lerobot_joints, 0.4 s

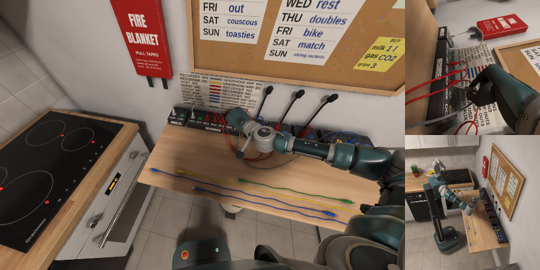R joints 60 67 -89 112 -28 -30 63, 599 -210 1039, 75 -18 -64, 53 73 43, 2, tips 14 34 124, 16 56 126, 7 46 62, -10 43 56, -22 41 51. Torso joints 821. Base. Head -7 52. Camera 128 -14 1536, 62 -7 -78, -12 -99 0
{"j1.pos": 59.6, "j2.pos": 67.1, "j3.pos": -88.8, "j4.pos": 112.1, "j5.pos": -27.6, "j6.pos": -30.1, "j7.pos": 63.3, "grip.pos": 2, "thumb_x.pos": 14.1, "thumb_y.pos": 33.8, "thumb_z.pos": 124.1, "index_x.pos": 16.0, "index_y.pos": 55.7, "index_z.pos": 125.5, "middle_x.pos": 6.8, "middle_y.pos": 45.5, "middle_z.pos": 62.4, "ring_x.pos": -9.9, "ring_y.pos": 42.6, "ring_z.pos": 56.4, "little_x.pos": -21.7, "little_y.pos": 41.3, "little_z.pos": 51.2, "t1.pos": 821.5, "forward.pos": 0.0, "left.pos": 0.0, "turn_left.pos": 0.0, "pan.pos": -6.9, "tilt.pos": 51.6}

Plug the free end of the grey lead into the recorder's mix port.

{"j1.pos": 65.3, "j2.pos": 65.2, "j3.pos": -94.6, "j4.pos": 109.3, "j5.pos": -27.1, "j6.pos": -27.3, "j7.pos": 47.4, "grip.pos": 0, "thumb_x.pos": 16.5, "thumb_y.pos": 50.4, "thumb_z.pos": 118.2, "index_x.pos": 18.9, "index_y.pos": 38.2, "index_z.pos": 118.7, "middle_x.pos": 6.8, "middle_y.pos": 45.5, "middle_z.pos": 62.2, "ring_x.pos": -9.9, "ring_y.pos": 42.7, "ring_z.pos": 56.0, "little_x.pos": -21.3, "little_y.pos": 41.2, "little_z.pos": 51.6, "t1.pos": 822.7, "forward.pos": 0.0, "left.pos": 0.0, "turn_left.pos": 0.0, "pan.pos": -6.9, "tilt.pos": 51.6}
